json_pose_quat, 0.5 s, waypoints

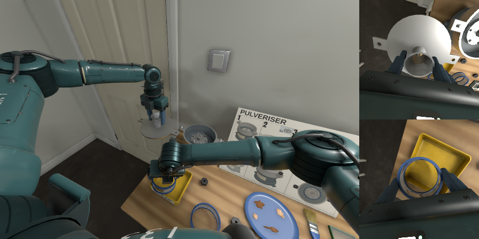R 336 191 82, 16 27 -95, 50 -85 -16, 97. L 506 309 207, 0 0 -100, -10 -99 0, 57. Base. Camera 110 33 563, 74 30 -60, 38 -92 0
{"right": {"position": [0.336, 0.191, 0.082], "rotation": [0.114, -0.955, -0.250, -0.115], "gripper": 0.097}, "left": {"position": [0.506, 0.309, 0.207], "rotation": [0.002, 0.999, -0.052, 0.002], "gripper": 0.057}, "base": [0.000, 0.000, 0.000]}

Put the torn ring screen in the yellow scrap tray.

{"right": {"position": [0.351, 0.176, 0.087], "rotation": [0.072, -0.942, -0.291, -0.151], "gripper": 0.087}, "left": {"position": [0.506, 0.309, 0.209], "gripper": 0.048}}
